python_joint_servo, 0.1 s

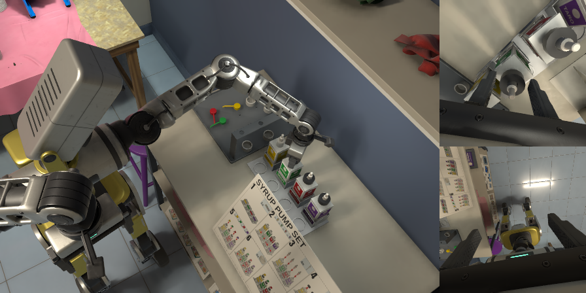R joints 161 4 -124 64 -19 107 -131, 341 -25 586, 0 0 -100, 0 -100 0, 110. L joints 52 98 -68 77 98 -76 4, 290 639 160, 0 0 -100, 42 -91 0, 53. Torso joints 482. Base. Camera 642 -20 1302, -40 36 -84, 62 78 4
right.servo_j([2.808, 0.065, -2.157, 1.123, -0.325, 1.864, -2.286])
right.gripper.move(0.110)
left.servo_j([0.913, 1.714, -1.193, 1.348, 1.717, -1.319, 0.065])
left.gripper.move(0.053)
torso.move(0.482)
base.move(0.000, 0.000, 0.000)

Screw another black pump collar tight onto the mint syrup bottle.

left.servo_j([0.926, 1.710, -1.201, 1.346, 1.711, -1.326, 0.534])
